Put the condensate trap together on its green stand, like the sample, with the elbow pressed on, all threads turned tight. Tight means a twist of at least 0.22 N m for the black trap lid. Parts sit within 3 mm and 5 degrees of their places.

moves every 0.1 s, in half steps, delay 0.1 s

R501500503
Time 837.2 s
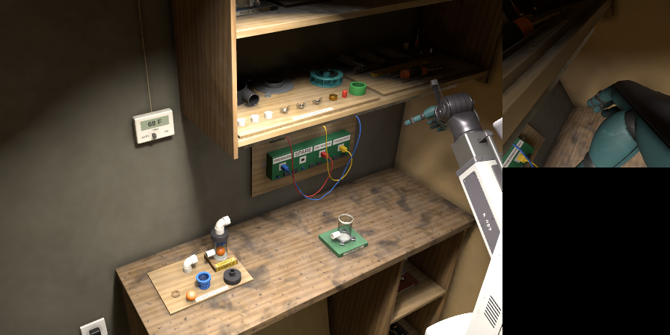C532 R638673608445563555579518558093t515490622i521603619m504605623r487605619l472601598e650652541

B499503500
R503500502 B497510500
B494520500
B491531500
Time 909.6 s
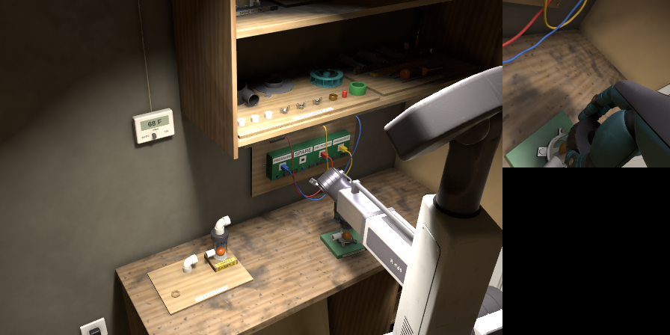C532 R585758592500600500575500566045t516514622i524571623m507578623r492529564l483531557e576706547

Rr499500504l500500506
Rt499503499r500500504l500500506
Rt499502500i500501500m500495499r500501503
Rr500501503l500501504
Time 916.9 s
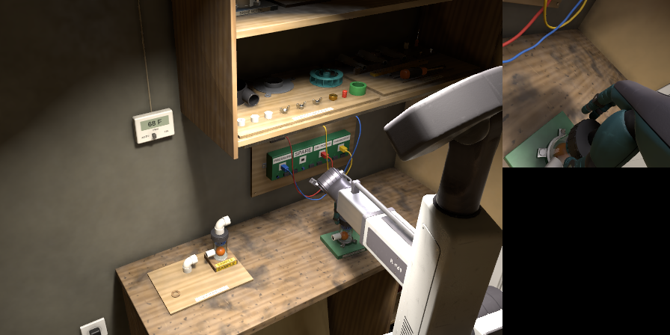C532 R585757592500600500575500566064t515508623i524587623m506587623r492531578l482532570e576706547

R466434496499490502500i500492500
R436448490500480500500i500491500m500495500
R409472484500470500500i500498500m500495500
R394486478500464500500i500498500
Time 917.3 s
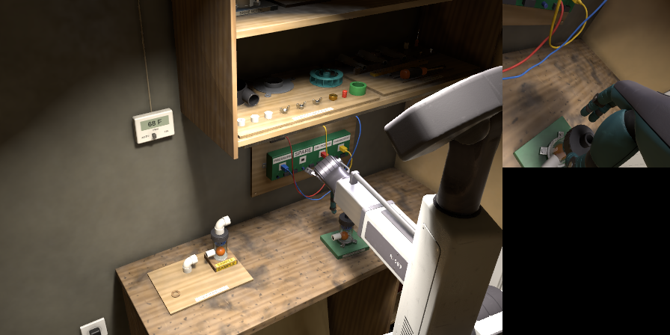C532 R577745590500600500570500571053t515513623i524581623m506582623r492531578l482532570e572696545

R390490476500462500500t500501500i500499500
R392492470499464502500t500503500
R394492466499464502500t500500499i500502500m500499499
R397490463499464502500t501505499i500499500m500496499r500500498l501500499
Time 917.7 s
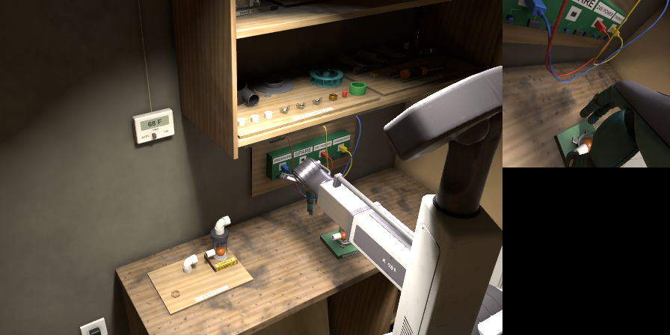C532 R555743585501600500549500587049t515515623i524579623m506579623r492531578l482532570e558694538

R397490459499464502500t500501500m500500499r499500500l501500500
R400490455499464502500t500501500i500501500m500499500
R402490452501464503500t500505499i500498500m500498500r500499498l501500499
R403490448501466503500t500500499i500499500m500501501r500500499l500501501
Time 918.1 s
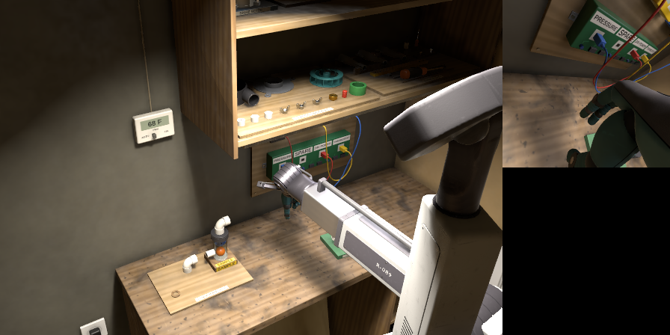C532 R533741576501600500525500597046t515517622i523579623m506577622r491531578l482532570e545692529

R405492444499466502500t500502500m500499500l500501500
R406492443499466502500t500497500m500502500r500500501l500501501
R408494439499466502500
R412494434499468502500t500498500m500502500
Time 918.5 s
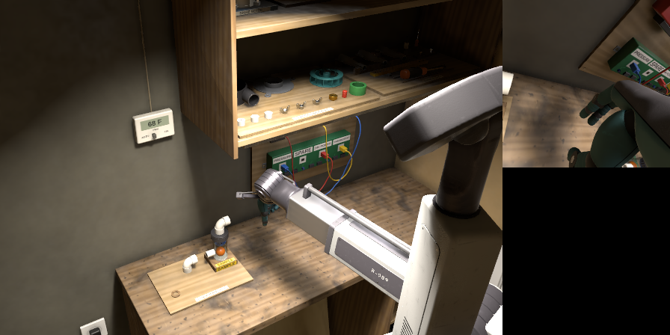C532 R512739564501600500500500600043t515519622i523578623m506576623r491531578l481532570e534690519

R414496431499468502500
R416496428499468502500
R418498425499468502500
R422498422499470502500
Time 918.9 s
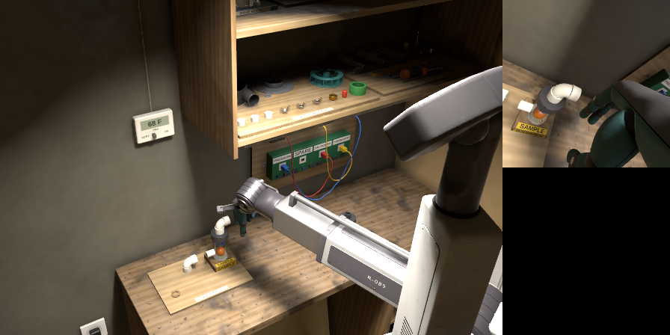C532 R493738549501600500477500597046t515517622i523578623m506578623r491531579l482533570e524690508

R423500421499470502500
R420514433499472502500
R416532452499474502500
R421550492499480502500
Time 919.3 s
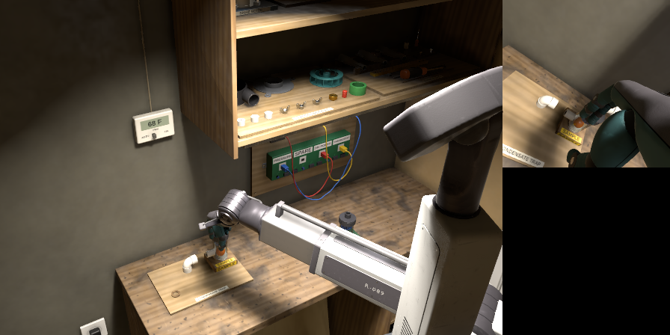C532 R476739533500600501457500590046t515517622i523578623m506578623r491531579l482533570e514690497

R432566531497488501500
R444574561
R454574575
R461572578
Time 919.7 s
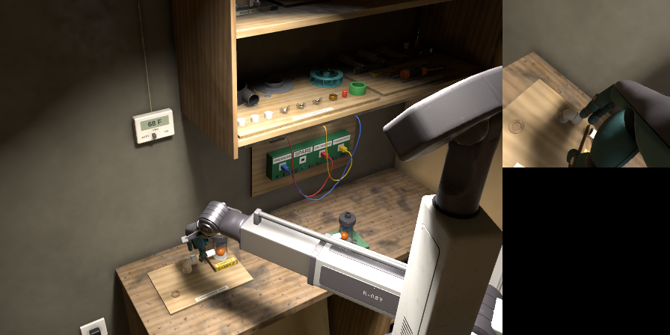C532 R461751536501600500448501585046t515517622i523578623m506578623r491531579l482533570e501700502

R465568576
R474554562
R484538545
R492520526502500501500
